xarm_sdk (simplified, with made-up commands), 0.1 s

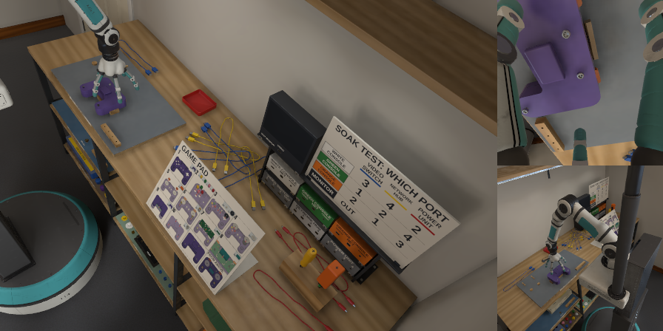R 564 53 896, 0 0 -100, 32 -95 0, 158, tips 0 -89 147, 86 -28 146, 53 72 147, -53 72 147, -87 -28 146. Base. Camera 40 -1109 1983, 51 37 -78, 73 -66 17
arm.set_servo_cartesian([563.8, 53.1, 896.3, 179.8, 0.1, 18.7])
arm.set_gripper_position(850)
arm.move_thumb(0.0, -89.4, 147.0)
arm.move_index(86.4, -27.8, 146.5)
arm.move_middle(52.6, 72.3, 146.7)
arm.move_ring(-52.6, 72.4, 146.7)
arm.move_little(-86.6, -28.3, 146.1)
base.move(0.0, 0.0, 0.0)

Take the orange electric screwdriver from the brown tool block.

arm.set_servo_cartesian([563.3, 51.7, 897.3, 179.9, 0.1, 18.7])
arm.move_thumb(0.0, -85.3, 146.8)
arm.move_index(84.6, -27.2, 146.6)
arm.move_middle(52.5, 72.0, 146.9)
arm.move_ring(-52.0, 71.7, 146.6)
arm.move_little(-84.2, -27.7, 146.7)
